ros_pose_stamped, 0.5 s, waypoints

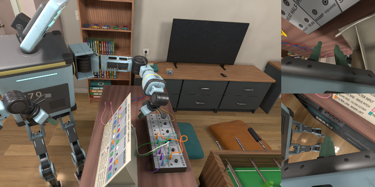R 288 9 186, -16 50 -85, 95 30 0, 0. L 371 469 102, -51 -10 -86, 20 -98 0, 36. Base. Camera 1005 -9 781, -68 48 -55, 54 84 7
right_pose: {position: {x: 0.2882, y: 0.0087, z: 0.1856}, orientation: {x: -0.568, y: -0.777, z: -0.161, w: 0.220}}
right_gripper: {position: 0.0000}
left_pose: {position: {x: 0.3713, y: 0.4694, z: 0.1020}, orientation: {x: 0.959, y: 0.097, z: -0.267, w: 0.026}}
left_gripper: {position: 0.0357}
base: {forward: 0.0000, left: 0.0000, turn_left: 0.000}

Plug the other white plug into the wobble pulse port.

right_pose: {position: {x: 0.2881, y: 0.0088, z: 0.1856}, orientation: {x: -0.568, y: -0.777, z: -0.161, w: 0.220}}
right_gripper: {position: 0.0003}
left_pose: {position: {x: 0.3465, y: 0.4203, z: 0.0358}, orientation: {x: 0.907, y: 0.226, z: -0.347, w: 0.084}}
